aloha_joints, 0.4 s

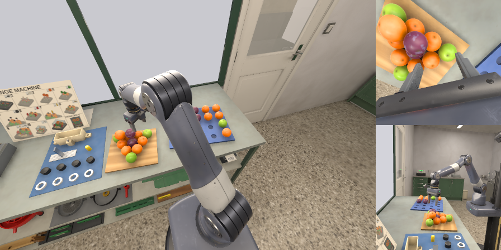R joints -24 47 64 2 64 -23, 576 240 134, 7 7 -100, 71 -70 0, 70. Torso joints 530. Base. Camera 16 132 703, 63 -19 -75, -29 -96 0
[-0.420, 0.820, 1.120, 0.042, 1.112, -0.393, 0.63, 0.530, 0.000, 0.000, 0.000]

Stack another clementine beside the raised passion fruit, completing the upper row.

[-0.239, 0.765, 1.238, 0.058, 1.056, -0.524, 0.63, 0.530, 0.000, 0.000, 0.000]
